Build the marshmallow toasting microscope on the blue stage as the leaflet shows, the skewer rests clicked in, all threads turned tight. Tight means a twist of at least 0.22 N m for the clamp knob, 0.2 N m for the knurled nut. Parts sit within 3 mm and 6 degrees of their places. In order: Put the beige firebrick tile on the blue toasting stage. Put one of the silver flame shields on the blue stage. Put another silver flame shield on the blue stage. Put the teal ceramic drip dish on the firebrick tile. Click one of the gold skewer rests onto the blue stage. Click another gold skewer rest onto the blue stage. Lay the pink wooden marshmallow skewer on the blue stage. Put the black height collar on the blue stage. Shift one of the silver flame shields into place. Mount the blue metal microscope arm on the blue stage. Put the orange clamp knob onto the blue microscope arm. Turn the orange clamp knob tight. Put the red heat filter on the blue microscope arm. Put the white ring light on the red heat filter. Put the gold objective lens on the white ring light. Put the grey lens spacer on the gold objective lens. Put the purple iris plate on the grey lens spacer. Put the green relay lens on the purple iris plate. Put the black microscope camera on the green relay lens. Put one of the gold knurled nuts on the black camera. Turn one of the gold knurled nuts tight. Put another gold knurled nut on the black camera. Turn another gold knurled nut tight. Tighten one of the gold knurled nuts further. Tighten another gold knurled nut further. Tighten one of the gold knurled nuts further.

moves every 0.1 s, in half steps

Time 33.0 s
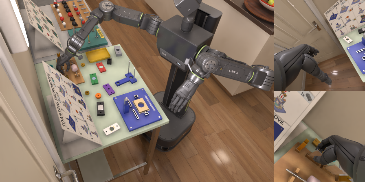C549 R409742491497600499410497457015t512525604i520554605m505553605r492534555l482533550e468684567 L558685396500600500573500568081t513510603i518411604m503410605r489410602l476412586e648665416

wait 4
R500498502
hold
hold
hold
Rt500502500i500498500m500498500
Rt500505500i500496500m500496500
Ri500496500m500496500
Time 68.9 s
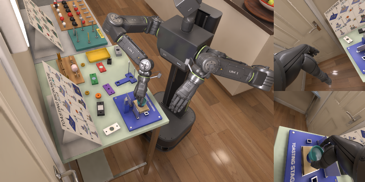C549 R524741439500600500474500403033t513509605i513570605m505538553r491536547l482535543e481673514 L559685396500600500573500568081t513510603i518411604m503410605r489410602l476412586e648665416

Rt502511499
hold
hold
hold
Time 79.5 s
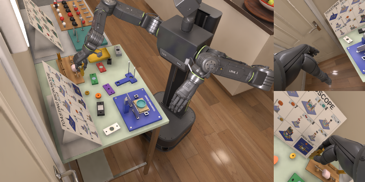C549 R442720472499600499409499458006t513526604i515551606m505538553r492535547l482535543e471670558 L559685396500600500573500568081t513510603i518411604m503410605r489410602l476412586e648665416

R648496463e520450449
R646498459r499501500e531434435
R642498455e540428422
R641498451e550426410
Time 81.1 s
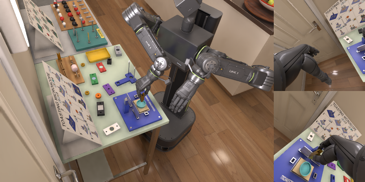C549 R524720429499600501409500458005t515526604i515551606m505538553r491536547l482535543e509652501 L559685396500600500573500568081t513510603i518411604m503410605r489410602l476412586e648665416

R554578463e521574435
R531580481498500500500e506566452
R512560495
hold
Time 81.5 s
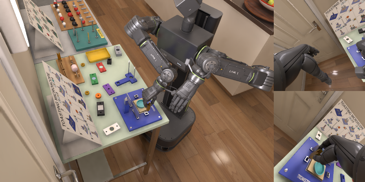C549 R531732424500600500409500458005t515526604i515551606m505538553r491536547l482535543e511662492 L559685396500600500573500568081t513510603i518411604m503410605r489410602l476412586e648665416

hold
hold
hold
hold
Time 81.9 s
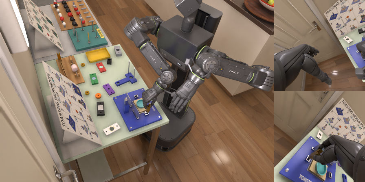C549 R532734423500600500409500458005t515526604i515551606m505538553r491536547l482535543e511663492 L559685396500600500573500568081t513510603i518411604m503410605r489410602l476412586e648665416

Rt501517495i501482493
hold
R500498504
hold
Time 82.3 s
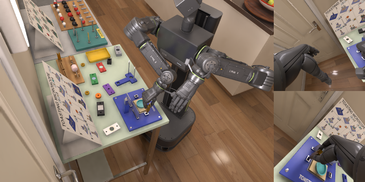C549 R531734424500600500409500458006t515526605i513551605m505538553r491536547l482535543e511663492 L559685396500600500573500568081t513510603i518411604m503410605r489410602l476412586e648665416

hold
R498510506502502502500
R496522508
R496530508502502502500
R498528506
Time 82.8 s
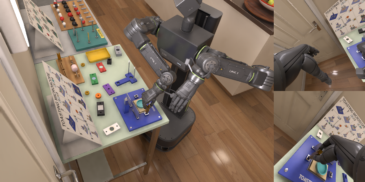C549 R531737424499600501409499459006t515526605i513551605m505538553r491536547l482535543e511664491 L559685396500600500573500568081t513510603i518411604m503410605r489410602l476412586e648665416

R498524504t500517493
R498520504
R500514504
hold
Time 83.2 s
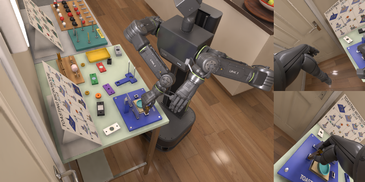C549 R531740424498600501409499459006t514526604i513551605m505538553r491536547l482535543e511666490 L559685396500600500573500568081t513510603i518411604m503410605r489410602l476412586e648665416

hold
hold
hold
Rt501521492i504478490
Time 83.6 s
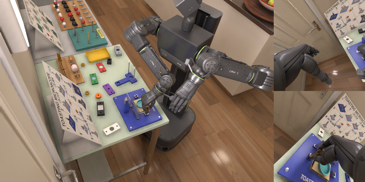C549 R531741424498600501409499459006t514526604i513551605m505538553r491536547l482535543e511667490 L559685396500600500573500568081t513510603i518411604m503410605r489410602l476412586e648665416

R500500502t504533483i508467480m500500501
R500506502t505540476i509461472
R500512502t506540475e496518494
R500518502i510461472
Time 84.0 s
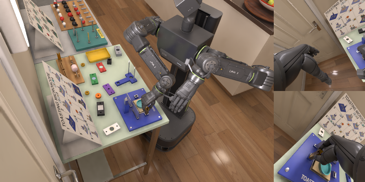C549 R531742424498600501409499459004t514528603i513552605m505538553r491536547l482535543e511667490 L559685396500600500573500568081t513510603i518411604m503410605r489410602l476412586e648665416

R500522504t505539476i510460471m500500499
hold
hold
R496516502
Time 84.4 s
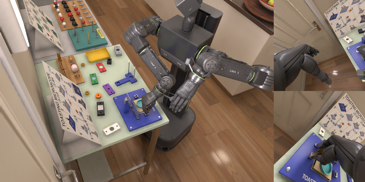C549 R531743424498600501409499459003t514529603i513552605m505538553r491536547l482535543e510669489 L559685396500600500573500568081t513510603i518411604m503410605r489410602l476412586e648665416

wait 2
R496508502
R496500502
R496494502
R496490502
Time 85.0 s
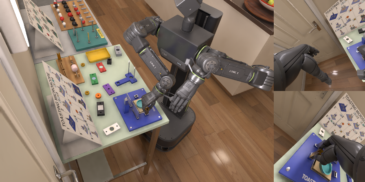C549 R531742424498600501409499459004t514529603i513552605m505538552r491536547l482535543e510669489 L559685396500600500573500568081t513510603i518411604m503410605r489410602l476412586e647665416

R496490502
hold
Rt506539475i510460472
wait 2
Rt502522491i504477490
Rt499500500i500499500
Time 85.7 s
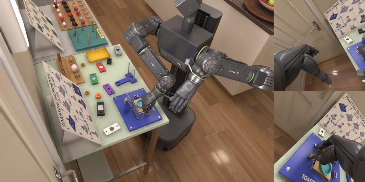C549 R531742424498600501409499459004t514528604i513552605m505538552r491536547l482535543e510669489 L559685396500600500573500568081t513510603i518411604m503410605r489410602l476412586e648665416

R498492502t500499500i500501500
Rt500500499i499502500
R500496504t500500499i500503500
Rt500500499i500503500
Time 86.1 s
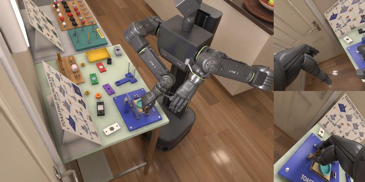C549 R531741424498600501409499459009t514524604i513554605m505538552r491536547l482535543e510668490 L559685396500600500573500568081t513510603i518411604m503410605r489410602l476412586e648665416

Rt500493500i500507500m500499504r500500501l500499502
Rt499492500i499505500m500500505r500498505l500499503
Rt499494501m500500506r500499504l501498504
Rt500498501m500500505l500499502
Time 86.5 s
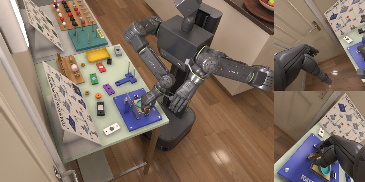C549 R531741424498600501409499459019t513517604i512560605m505537557r491534551l482534546e510668490 L559685396500600500573500568081t513510603i518411604m503410605r489410602l476412586e648665416

R500484502m500500502r500500502l501499503e508486502
R500456502t500501500m500500502e514466511
R498426504m500500502r500500502e517446521
R496400506r500500502l500500501e517432531
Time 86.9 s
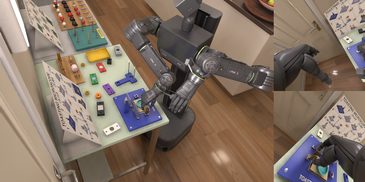C549 R531736424498600501409499459018t513517604i512560605m506537561r491534553l482533549e511664491 L559685396500600500573500568081t513510603i518411604m503410605r489410602l476412586e648665416

R479396519l500500501e500432542
R452410540m500500501e473438559
R423438560r500500501e454440574
R400466577e456436586
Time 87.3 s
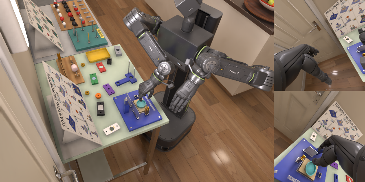C549 R525722429498600501409499459018t513518604i512560605m506537562r491534555l482533550e509653500 L559685396500600500573500568081t513510603i518411604m503410605r489410602l476412586e648665416

R390486585e456440592
R386498591e449456596
R384502591e437476595
R384506591e431490599
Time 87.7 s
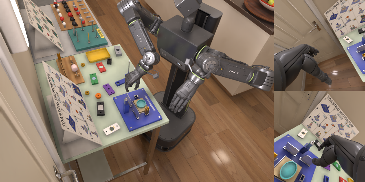C549 R507720442498600500409499459018t513518604i512560605m506537562r491534555l482533550e500645515 L559685396500600500573500568081t513510603i518411604m503410605r489410602l476412586e648665416

R384506591e427504601
R384506591e423518606
R384506591e429524609
R384506591500500500500e437528611
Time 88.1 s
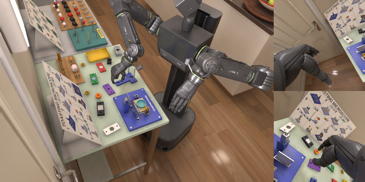C549 R488721456499600500409499458018t513518604i512560605m506537562r491534555l482533550e489647532 L559685396500600500573500568081t513510603i518411604m503410605r489410602l476412586e648665416

R384506591
R384506591e442550617
R384506591e446562618
R384506591e450574618
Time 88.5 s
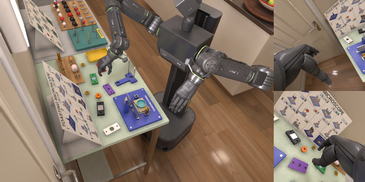C549 R470722470499600500409499458018t513518604i512560605m506537562r491534555l482533550e479653551 L559685396500600500573500568081t513510603i518411604m503410605r489410602l476412586e648665416

R384506591500500500500e458584614
R384506591e471584609
R384506591e479586601
R384506591e490578590
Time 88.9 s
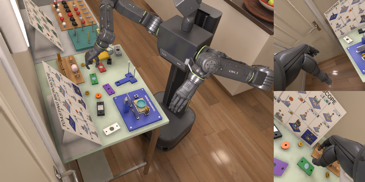C549 R451723484500600500409500458018t513518604i512560605m506537562r491534555l482533550e474666569 L559685396500600500573500568081t513510603i518411604m503410605r489410602l476412586e648665416

R384506591e494578580
R384506591e501568568
R384506589e503560556
R384506589500500500500e504550542
